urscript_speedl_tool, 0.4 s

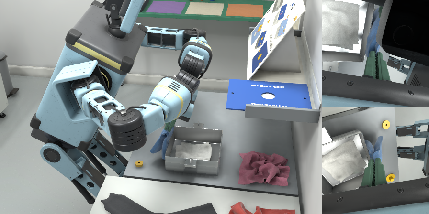R 6 876 1250, -28 94 18, -93 -32 18, 2. L 22 877 1331, -34 94 -6, -93 -32 18, 3. Base. Camera 1041, -1 53 85, 100 2 0

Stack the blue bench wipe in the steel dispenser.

speedl(in_tool([-0.001, -0.080, 0.002, 0.05, 0.00, 0.00]), a=5) # right
rq_move(255) # right
speedl(in_tool([-0.002, -0.078, 0.000, 0.07, -0.01, 0.01]), a=5) # left
rq_move(242) # left
set_base([0.000, 0.000, 0.000])
